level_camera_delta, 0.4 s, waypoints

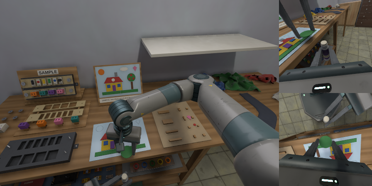R -59 560 265, 0 100 -1, -99 0 14, 57. L -56 630 174, 70 42 58, 64 0 -77, 27. Base. Head -12 39. Camera 1406, 0 63 78, 100 0 0

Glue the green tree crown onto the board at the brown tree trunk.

R526514606501479501492 L500500500500500500474
